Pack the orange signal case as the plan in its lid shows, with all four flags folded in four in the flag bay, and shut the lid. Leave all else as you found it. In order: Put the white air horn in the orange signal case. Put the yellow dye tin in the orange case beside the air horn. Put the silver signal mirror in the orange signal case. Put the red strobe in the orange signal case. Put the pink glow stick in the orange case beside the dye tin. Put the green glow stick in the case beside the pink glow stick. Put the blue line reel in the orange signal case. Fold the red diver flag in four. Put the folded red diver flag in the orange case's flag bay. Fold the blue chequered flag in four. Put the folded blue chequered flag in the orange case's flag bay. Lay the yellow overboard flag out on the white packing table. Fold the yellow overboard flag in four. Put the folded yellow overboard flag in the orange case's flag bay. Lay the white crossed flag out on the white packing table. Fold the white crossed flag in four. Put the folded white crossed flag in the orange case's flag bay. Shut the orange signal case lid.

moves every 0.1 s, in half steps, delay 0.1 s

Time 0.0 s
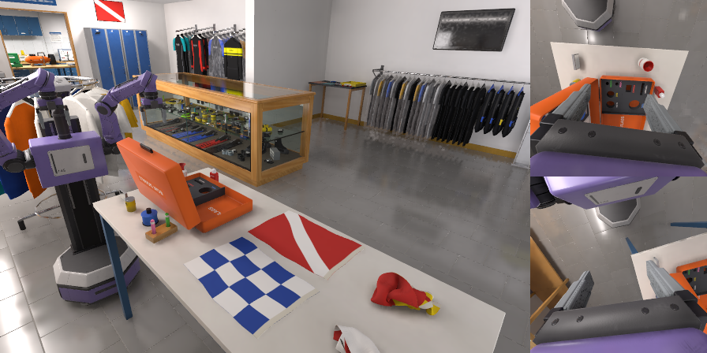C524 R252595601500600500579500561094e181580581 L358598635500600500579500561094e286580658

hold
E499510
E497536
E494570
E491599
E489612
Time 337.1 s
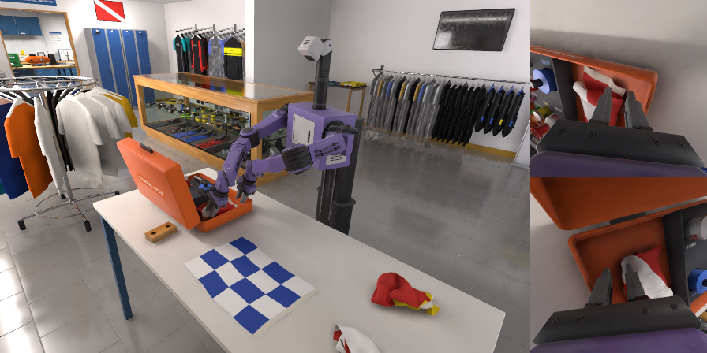C524 R442675543461590521444459572026e484606611 L473675575468590528559542431026e530589495

R542422484e489474504 L542424484
R551418484e491470500 L551420484
R557418482e495470498 L558420483
R556424484e497466492 L558424484
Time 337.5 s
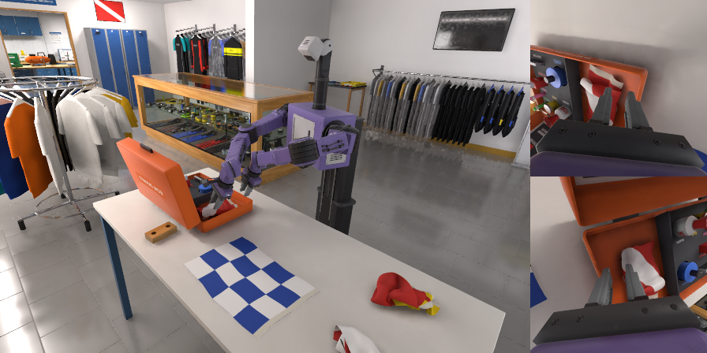C524 R448663541461590521444459572026e482602611 L480663572468590528559542431026e535581490

R550434486e500470491 L552434486
R540450490 L540450490
R527466493 L527466493
hold
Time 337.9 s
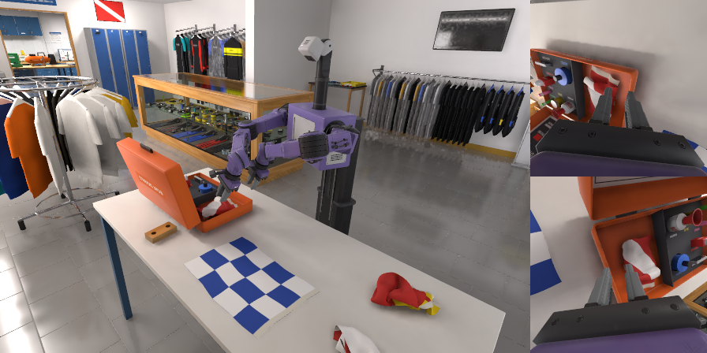C524 R456653538461589521444459572026e481597611 L488653570468590528559542431026e542574485

R507492499
hold
hold
hold
B500500502
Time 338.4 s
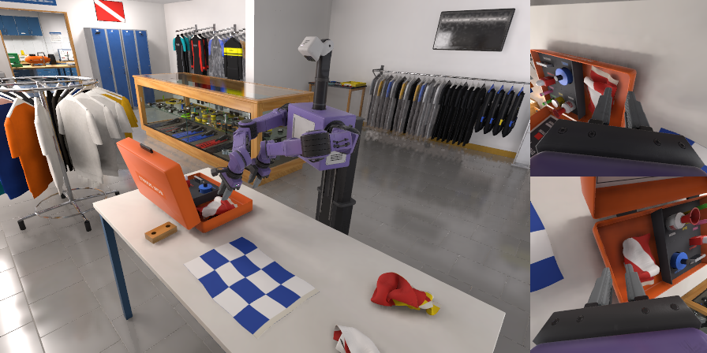C524 R457652538461590521444459572026e481595610 L489652569468591528559542431026e544573484

B500500510
B500500523
R501500498 B500500539
L504498497 B500500552
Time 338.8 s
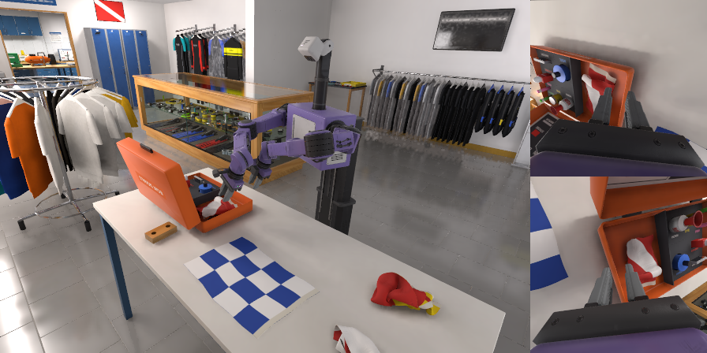C524 R460652534460590520442459570026e481595608 L490652566467591527561542433026e547573484

R505500496 B500500563
L504498498 B500500571
R504498498 B500500577
L501500498 B500500580
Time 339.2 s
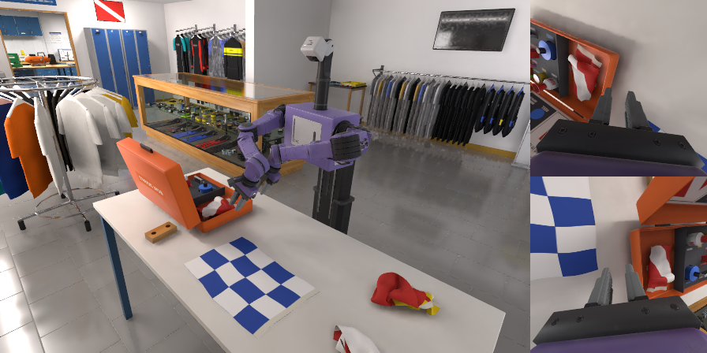C524 R475652513457590512430459558026e482595592 L499651551463591520572542445026e568572480

B500500581
B500500579
R500500500 B500500574
B500500567
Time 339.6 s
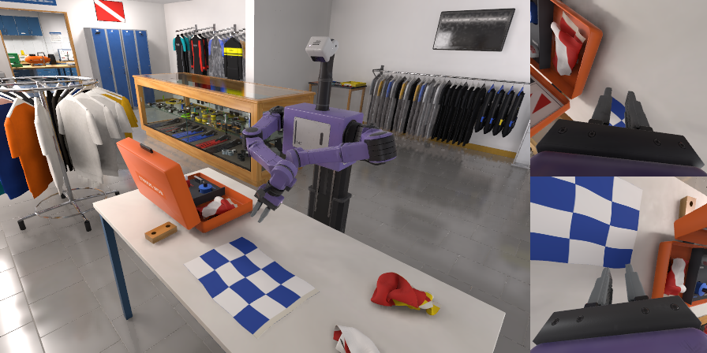C524 R498651493456590503419458541026e489595571 L514651534459590512583542463026e596572481

B500500557
B500500546
R497500502 L497500502 B500500532
B500500518
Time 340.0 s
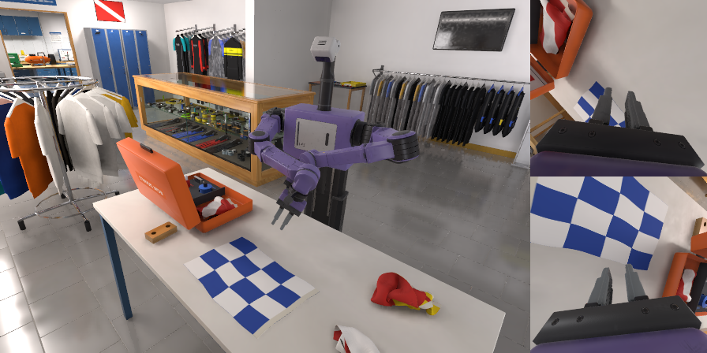C524 R517651482456589496414458528026e496595556 L525651526458590505587542476026e617573486

R495500503
L497500502
hold
hold
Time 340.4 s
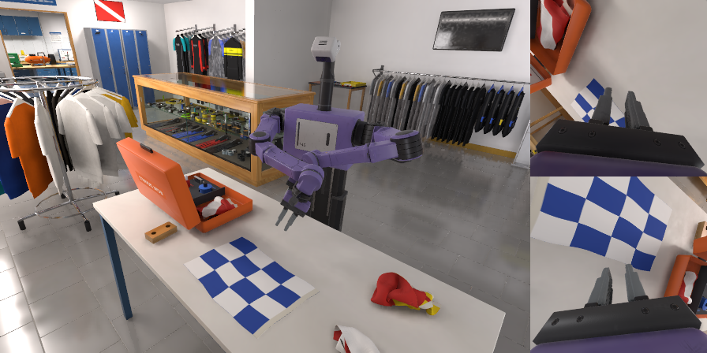C524 R519652481456590495413459527026e497595554 L526651525458591504588542477026e620572488

hold
hold
R491500505501502497503 L505500497499502498503
R480502509501506495510 L509502492500506496510
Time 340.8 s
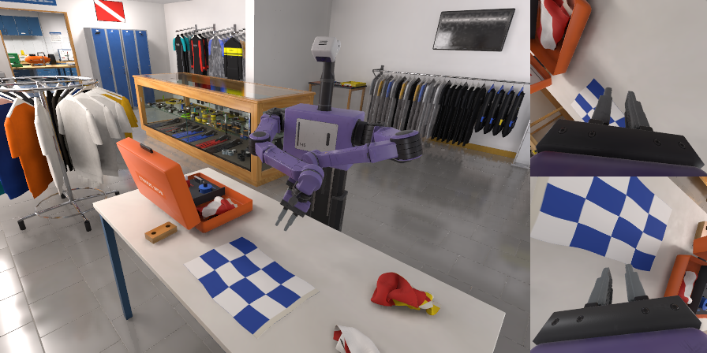C524 R519652481456590495413459527026e497595554 L527651525458590504588542477026e620572488

R461502516503510489500 L521502485499512491500
R444504523505516485510 L531504477497516488510
R426504532507520480500e426506527 L542504468497522483500
R414506539507526477507e416510538 L549508462495526480507
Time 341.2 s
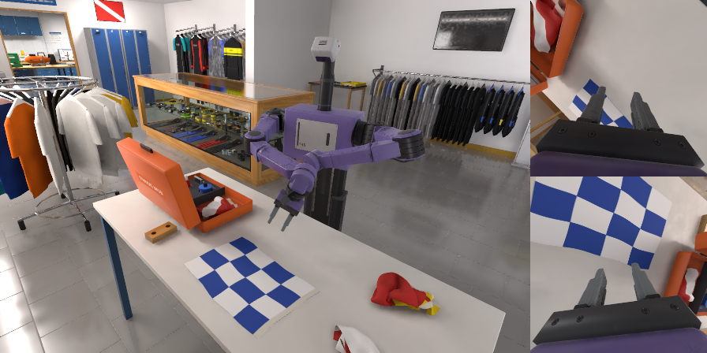C524 R513652484461592499412463531046e492595556 L530652523462592506588538472046e622572488

R405508544505528474500 L548510456496528477500
R403510548504530475503 L541516451496528477503
R406512553502528476500 L524522442494528478500
R409514558500530477500e409514567 L508528435493528481500e481514495
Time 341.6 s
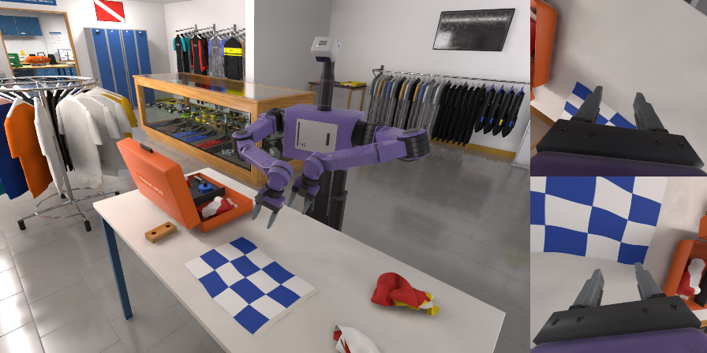C524 R499653491473596505414474543056e478596562 L537654516474596508587527458056e626571488

R412514563497528479500e410518576 L490536427492528482500e465520492
R416516566493530481500e415520585 L476540424493526483500e455526494
R418518566492530482500e420516589 L468544421493526483500e441528495
R422518564493528483500e429516588 L463546422494524485500e434530495
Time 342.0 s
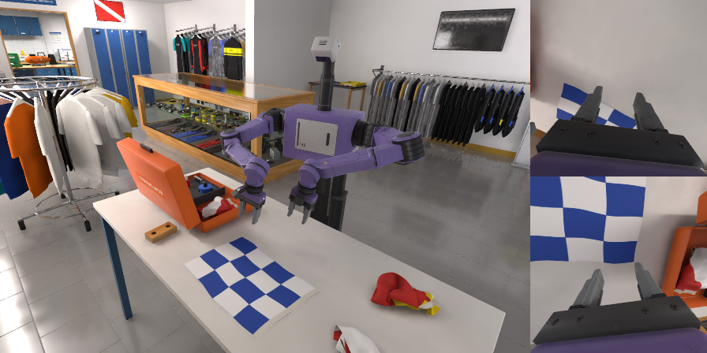C524 R486655500486599506419485556056e464599574 L535659504484598508581517445056e622574487

R434518557493526483500 L458548425492522486500e430532499
R446518550495522487500 L451548429493520488500e423534503
R464518537494518490500 L444550436492518491500e421538507
R477518528496516493500 L437552440492518491500e415544513
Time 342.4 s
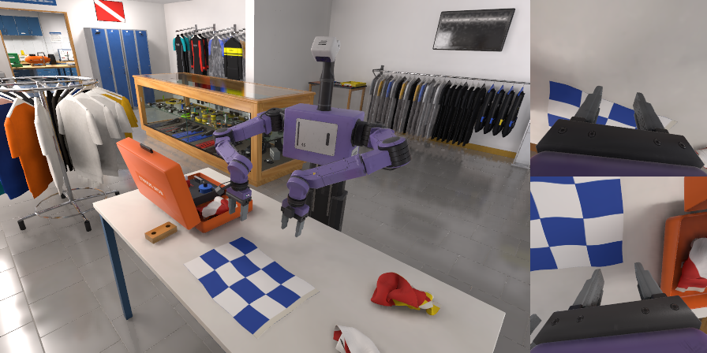C524 R476658509495600503427494568056e455601587 L528666493493600506575509435056e612579487

R489518520496514493500 L431554445493516492500e411548518
R496518516497512495500 L427554447491514493500e409552526
R500516512497510495500 L430550453493512495500
R499514510498508497500 L439544459493510495500
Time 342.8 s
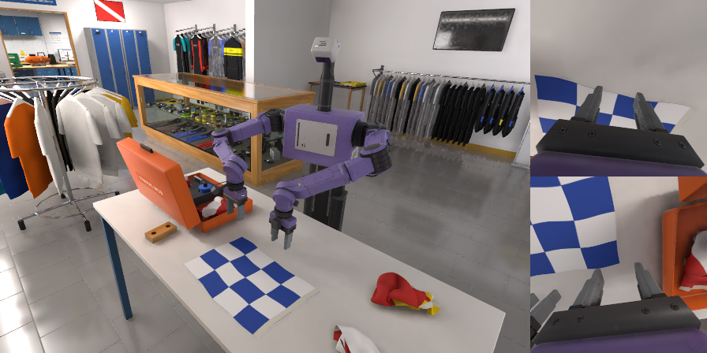C524 R473661513498600501432498573056e452603593 L518675484498600503569504428056e598586490

R501512509 L452534470495508496500
R501508506499504498500 L466524478496506498500
L479514487
R501502502
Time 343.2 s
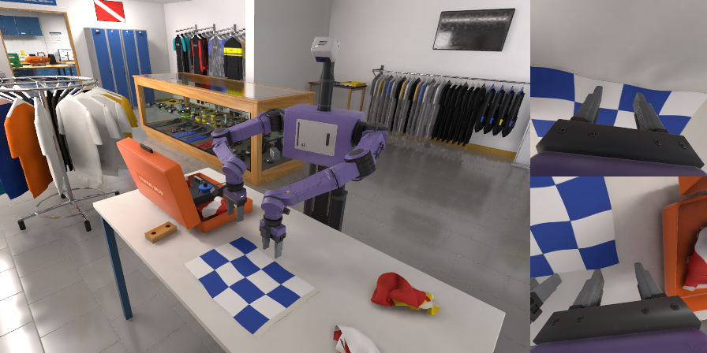C524 R473663514500600500434500575056e451604595 L510680480500600501566500425056e587592495

hold
hold
hold
L500504500
L502508499
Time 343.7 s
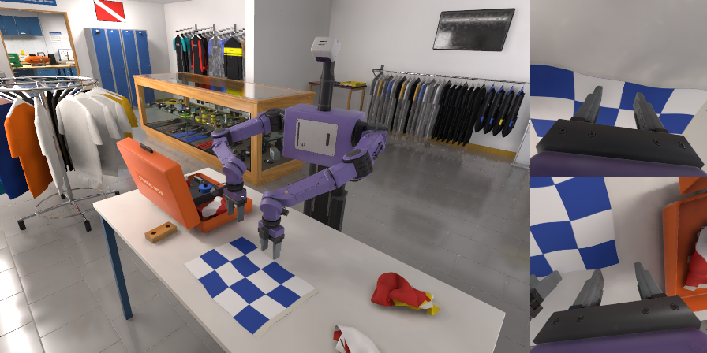C524 R474663514500600500434500575056e451604595 L509681479500600500566500425056e585593496

L502518499
L500526500
L500532500
L500536500
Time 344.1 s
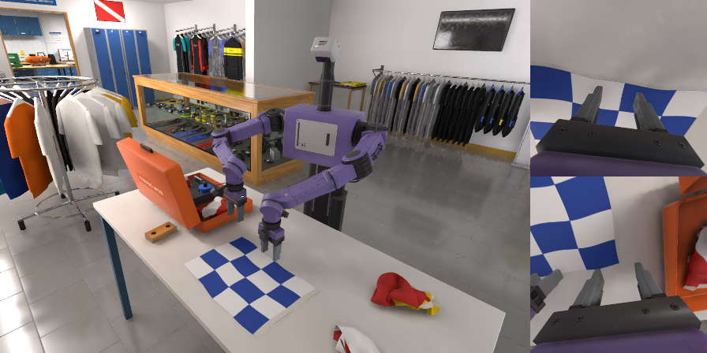C524 R474663514500600500434500575056e451604595 L510683479500600500566500425056e585595496

L500534500
L500530500
L500522500
L500518500
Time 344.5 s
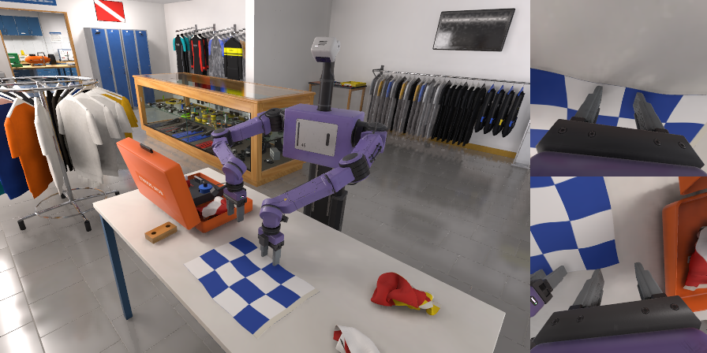C524 R474663514500600500434500575056e451604595 L509689479500600500566500425056e583598498

L500512500
L500508500
hold
L500506500500500500490
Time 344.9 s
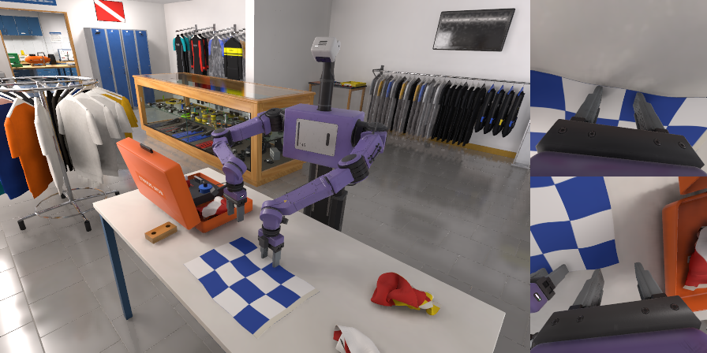C524 R474663514500600500434500575056e451604595 L509690479500600500566500425056e583599498

L500506500500500500490
L500506500500500500490
hold
hold
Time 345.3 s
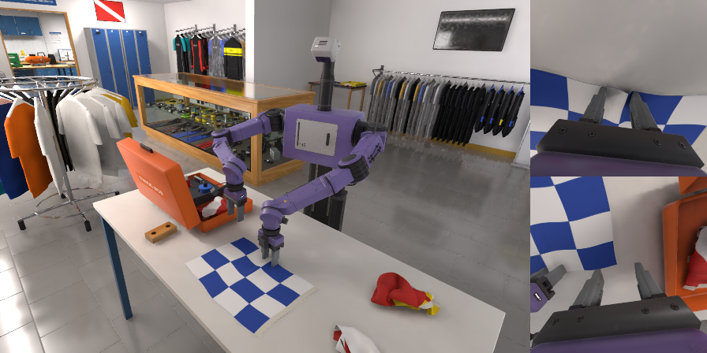C524 R474663514500600500434500575056e451604595 L509690479500600500566500425043e583599498

hold
L502506499500500500490
L502506499500500500490
L502506499500500500497
hold
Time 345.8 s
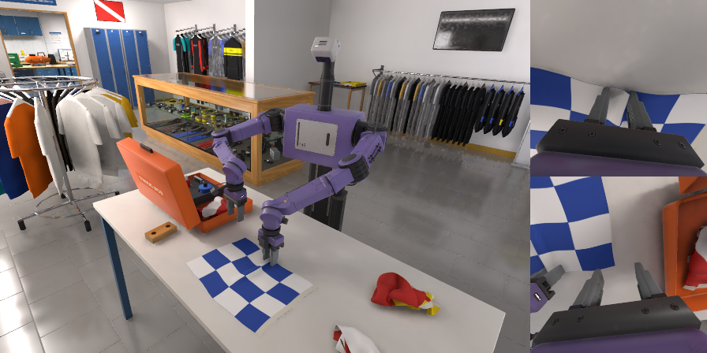C524 R474663514500600500434500575056e451604595 L509690479500600500566500425033e583599498

hold
hold
L501506502500502500490
L501506502500502500490e504512500
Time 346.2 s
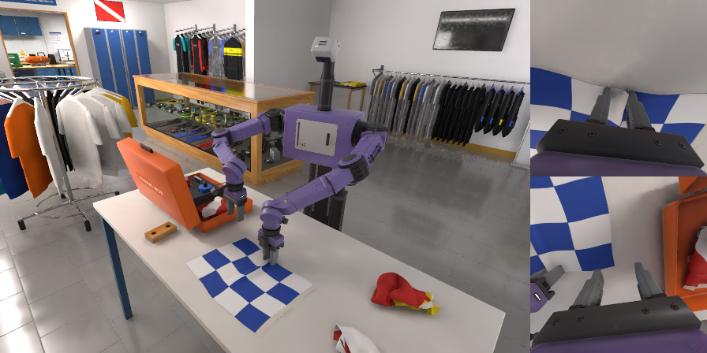C524 R474663514500600500434500575056e451604595 L509690479500600500566500425021e583599498

L501506502500500500496e500510500
hold
hold
hold
L502504499500500500491
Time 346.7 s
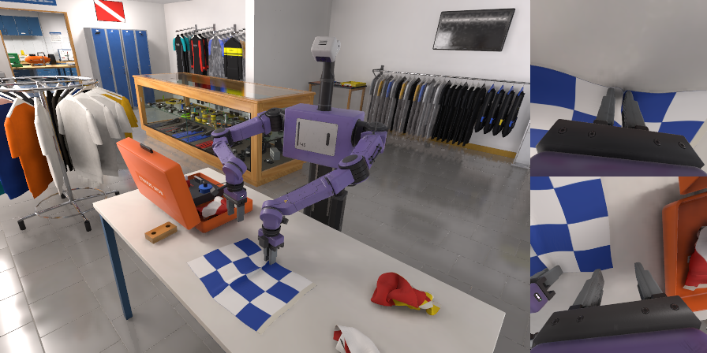C524 R474663514500600500434500575056e451604595 L509690479500600500566500425018e583600498

L502504499500500500491
L502502499500500500495
L502500499
hold
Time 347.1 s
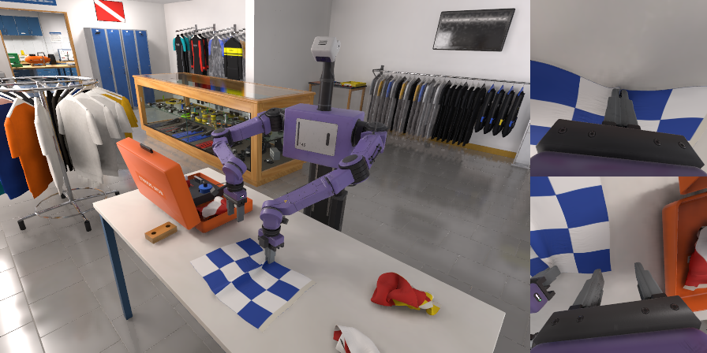C524 R474663514500600500434500575056e451604595 L509690479499600500566500425003e583599498

hold
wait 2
L502498503
L505496504
L509494511
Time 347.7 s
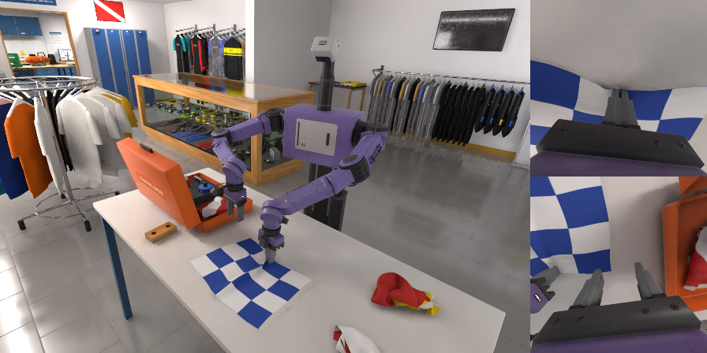C524 R474663514500600500434500575056e451604595 L510690479500600500566500425003e583599498

R502500499 L515490514
R504502495 L525488523
R506504490 L533488532
R510506485 L543492542e541478476
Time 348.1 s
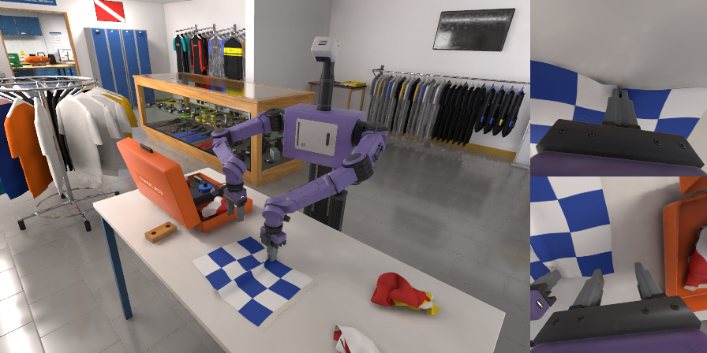C524 R474663514500600500434500575056e451604595 L512689481499600499566500425003e586597496

R513508479 L550494550502500499500
R517510474 L558498556
R518512471 L560498560
R518512471 L563500560e547478482
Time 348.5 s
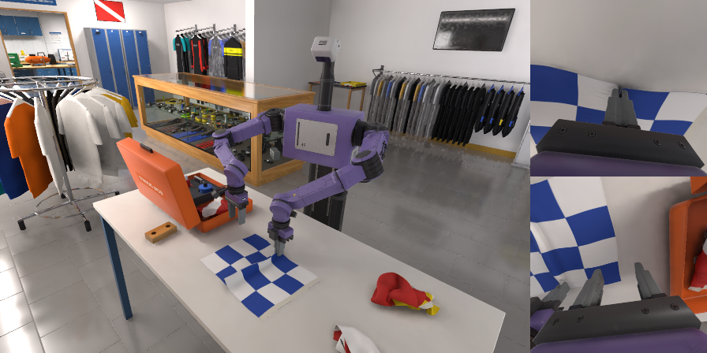C524 R476665510500600500434500575056e453604592 L520688489499600500566500425003e593593492

R518512471 L563500560e546478484
R520512470 L563500560e547482486
R518512468 L562500559e544480488
R525516467 L560500560e534486491
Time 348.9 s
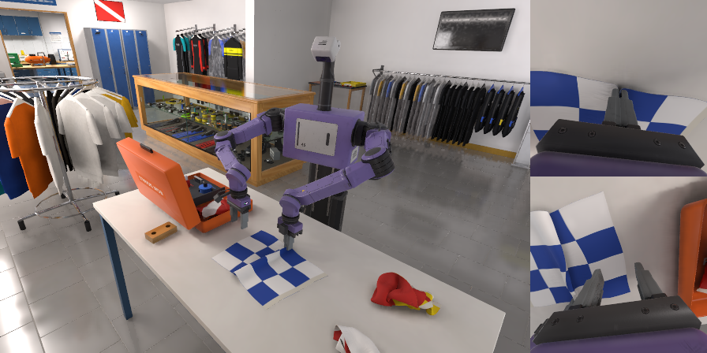C524 R478666506500600500434500575056e456605587 L529688498500600500566500425003e600589489

R531518461 L557500557e533484492
R541522455 L555500554e527486495
R550526447 L550500550e526488494
R562530443 L546502547e525492495
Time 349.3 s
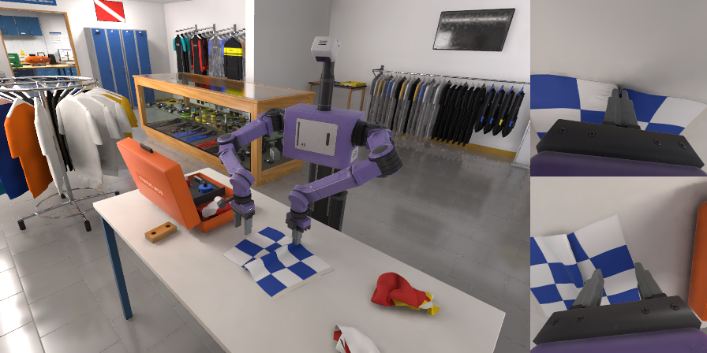C524 R483670500500600500434500575056e460606581 L538688506500600500566500425003e606586488

R569532439 L545500545e521494497
R572534437 L544500544e521494497
R571534435 L542500545e519496496
R567530440 L538500541
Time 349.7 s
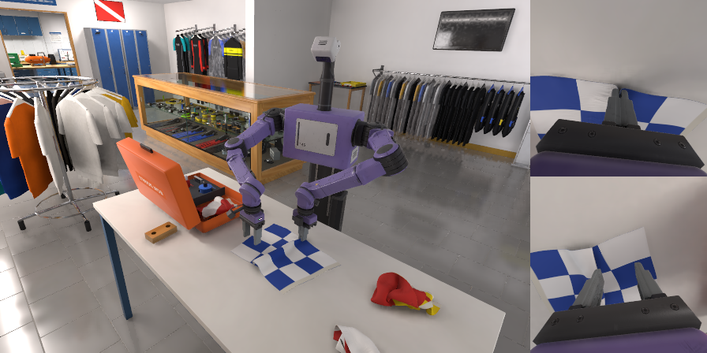C524 R493674490500600501434500575056e470608572 L546688513500600500566500425003e609585487

R560528448e581508452 L535500535
R547522461e566508466 L528500528
R532516472 L519500521
R518508483
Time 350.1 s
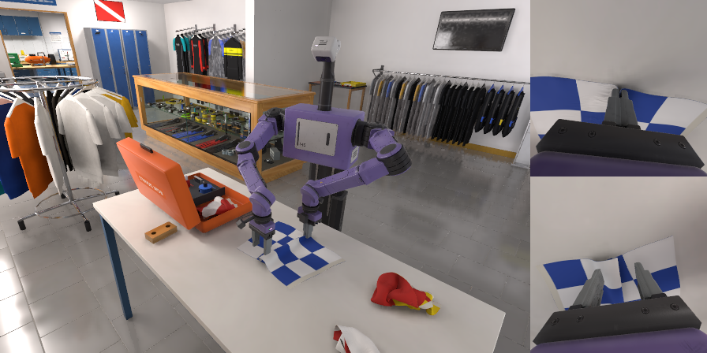C524 R502679482500600501434499575056e483609563 L551688518500600500566500425003e612585487

hold
hold
L501500502
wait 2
R500500500 L500500500500500500510
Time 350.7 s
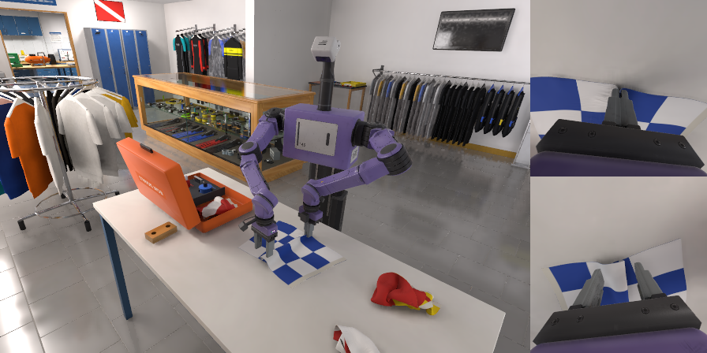C524 R503679480500600500434500575056e487610561 L552688519500600500566500425003e612585487

L500500500500500500504
hold
L500502500500500500507
R499500503500500500497 L500500500500500500518
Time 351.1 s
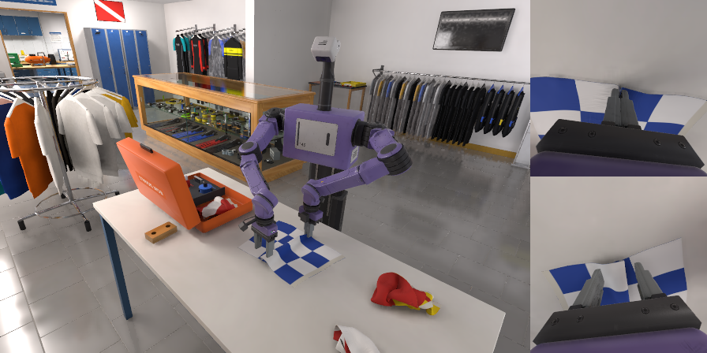C524 R503679480500600500434500575056e487610561 L552688519500600500566500425004e612585487

R498498504 L500496500
R493498509500500500495 L500486500500500500522
R489496516 L500472500
R484494524500500500492 L499458494
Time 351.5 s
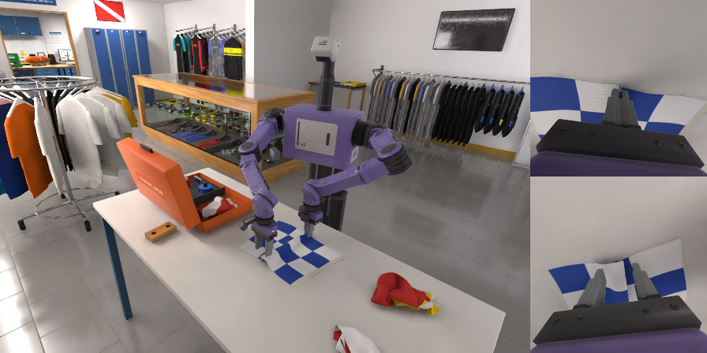C524 R503679481500600500434500575048e486610562 L552687519500600500566500425008e613584487

R480494530 L496450481
R479496535500500500494 L490452464
R480500537 L484460442e523480500
R478504538500500500495 L480472419500500500496e519492501
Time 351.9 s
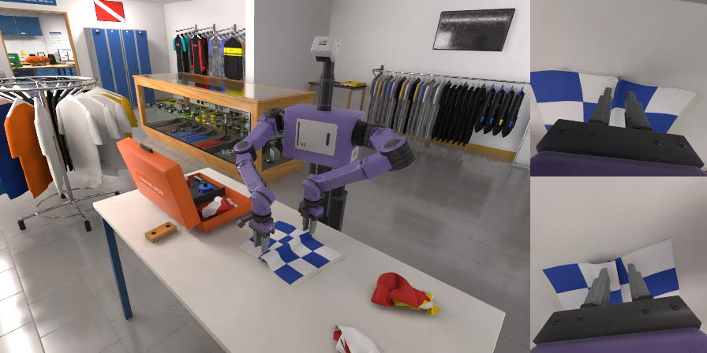C524 R500679485500600500434500575034e480610565 L551681517500600500566500425026e615579487

R480508537e461512532 L476482400e518500499
R480508537502500499495e464512533 L474488388e509506499
R480510537 L472492384e502512499
R484510535502500499497 L470496385e493512500
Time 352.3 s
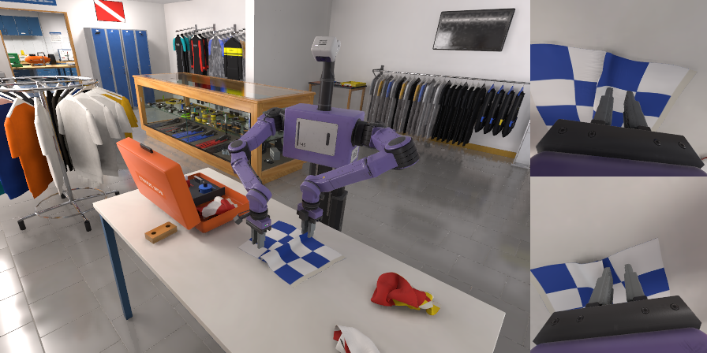C524 R497679491500600500434500575024e473611570 L548677504500600500566500425022e618579487

R486512531 L466502390e481516499
R489512525 L463510397500500500497e472524500
R491514519 L458516404e459528501
R493516516 L455522411e453534502
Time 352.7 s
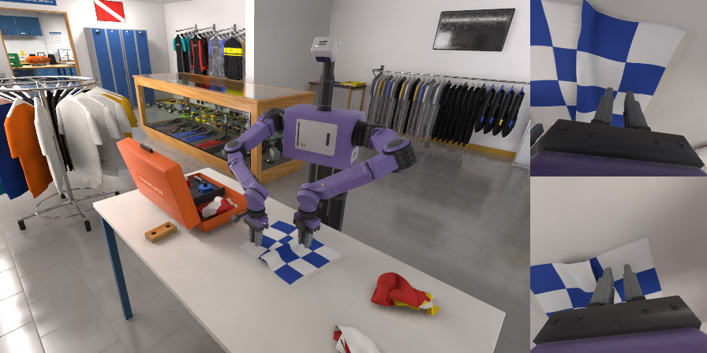C524 R495681496500600500434500575021e469613574 L542677487500600501566500425019e616581487

R494518513 L453528416e446540506
R494518510 L452530422498500501500e442542508
R498518508 L455530427e442542511
R498518508 L461530437e447542513
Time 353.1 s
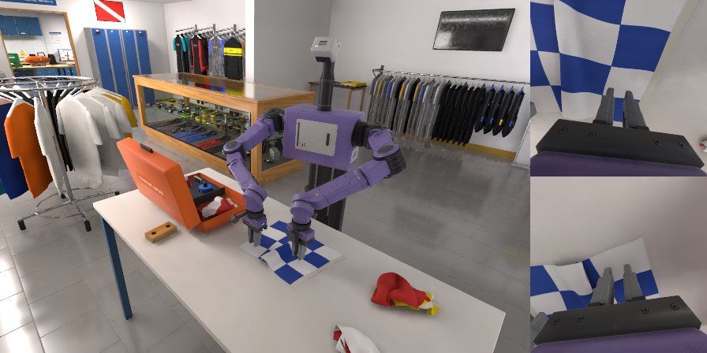C524 R494684498500600500434500575021e468614576 L535681473500600501566501425019e608587488

R499518505 L471530450
R499520505 L480530466
R499520503 L488528479
R501520502 L495526491
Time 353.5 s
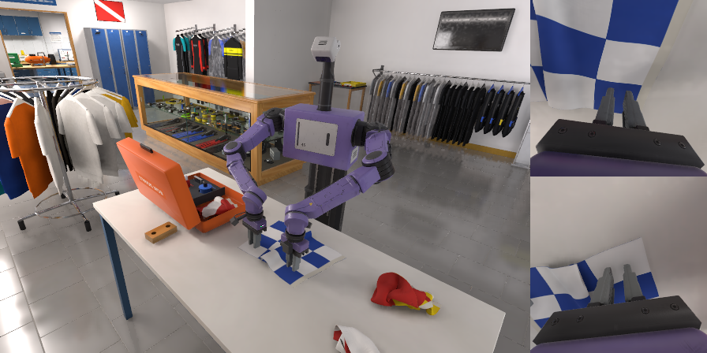C524 R494686499500600500434500575021e468615577 L530685464500600501566500425019e600593490

R500518500 L496524498
R500516500 L500520500
R500512500 L500516500
R499508503 L502510499
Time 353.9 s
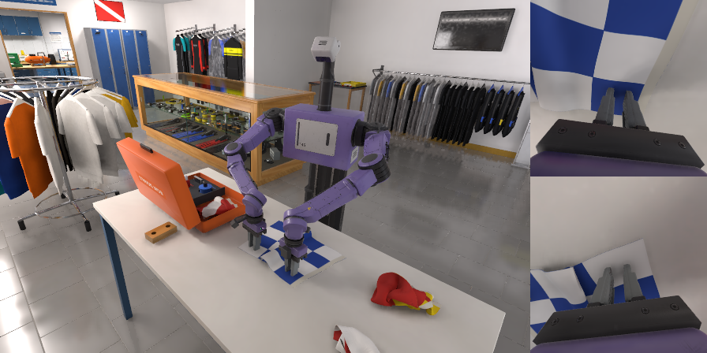C524 R494689499500600500434500575021e469616577 L529689463500600500566500425019e598596491

R498504504500500500497 L503504498
R493504509500500500496 L508504493
R489504513 L513504487
R483504519500500500503 L519504482
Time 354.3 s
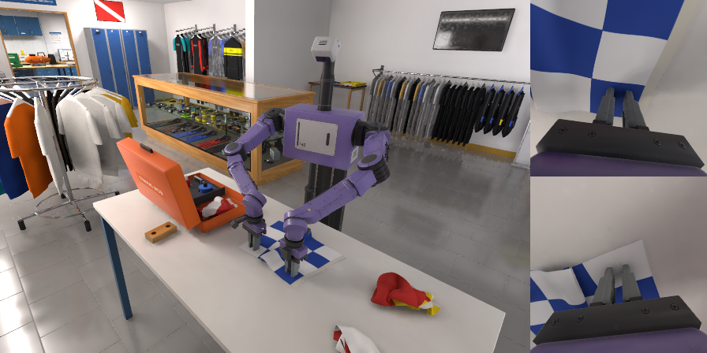C524 R493690499500600500434500575017e468616577 L529690463500600500566500425019e598596491

R479504524 L525504479
R474504527e477504528 L528504477
R472504528e478504529 L530504476
R473504530e478504529 L531504475
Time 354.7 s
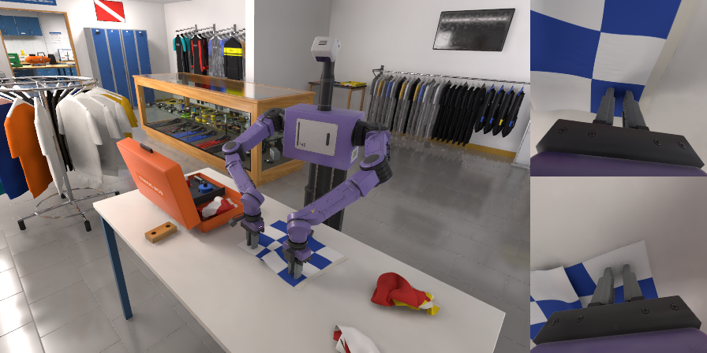C524 R491690502500600500434500575020e465616580 L532690460500600500566500425019e600596490

R473504530e478502529 L531504475
R475504529 L530504476
R476504526 L527504479
R480504521 L524504481
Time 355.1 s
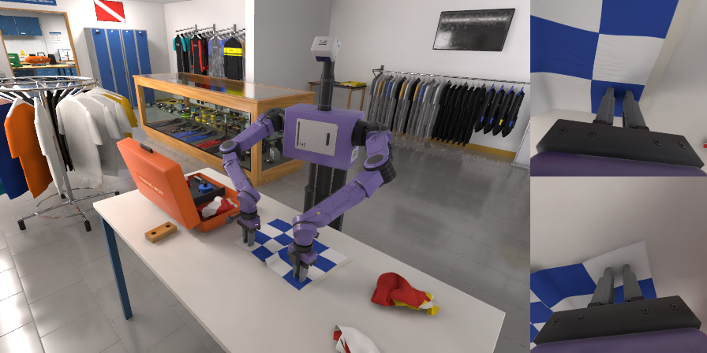C524 R487690507500600500434500575020e462616585 L536690457499600500566500425019e603596489

R485504518 L518504487
L513504490
hold
hold
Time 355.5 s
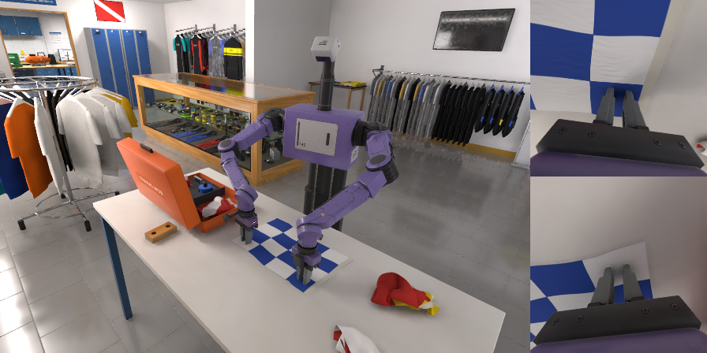C524 R485690510500600500434500575020e460615588 L539690454499600500566500425019e605595489

R497504502
hold
hold
R497498502 L503498498e506506499
R498492501 L504492500499500498503
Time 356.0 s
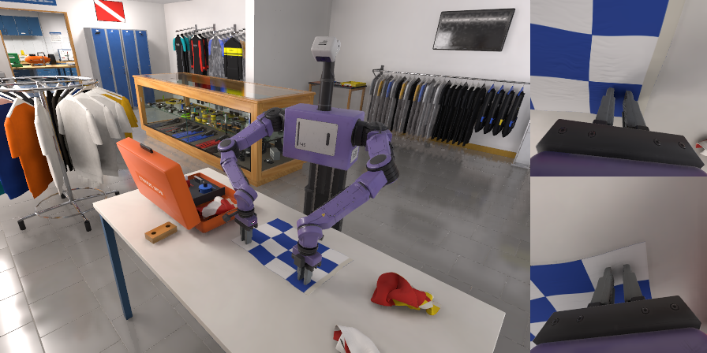C524 R485690510500600500434500575020e460615588 L539690454499600500566501425019e605595489

R500482500 L503480505500498500500
R504470495500498500505 L504470511500498500503
R509462488 L510462529
R514460480500498500512 L520462546500498500507
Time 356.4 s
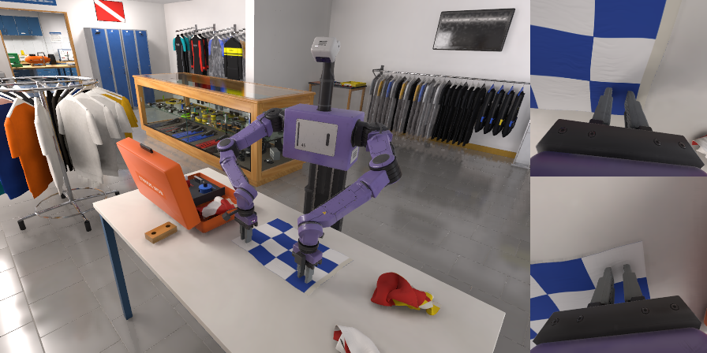C524 R485687510500600500434500575025e459615588 L540687455500600500566500425025e607595488

R520466470500498500500e516490472 L528466567
R526472461500498500508e524494465 L536472585500498500509e561460494
R529478455e531498458 L542480598e562464496
R532482451500500500509 L547482607502500499508e564470499
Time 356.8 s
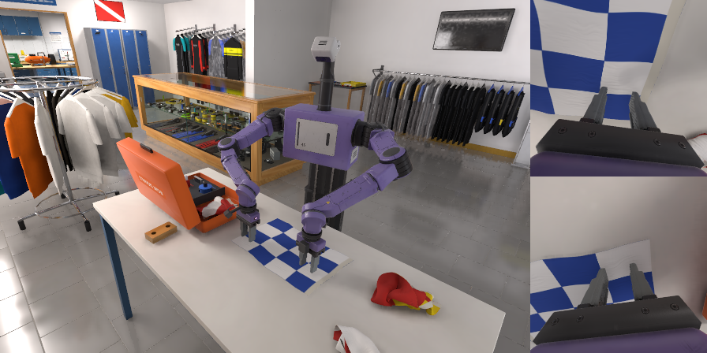C524 R488682505500600500433500574040e460612584 L544682465499600499567500426041e614588487

R531484450 L550484612
R532486449500500500505 L548484613502500499505
R535488445 L543488614
R538490443e554496450 L535492611e531482505
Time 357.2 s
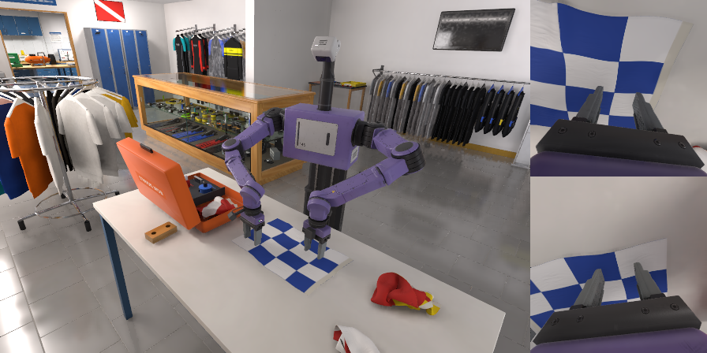C524 R492680497500600501433500574054e466611577 L552680481500600499567500426053e624583487

R542494438e564498446 L523496607e515490503
R547500433e575500447 L511500602e499496498
R551504428 L499504598e478498499
R551508426498500501503 L492508593502500499503e470500497
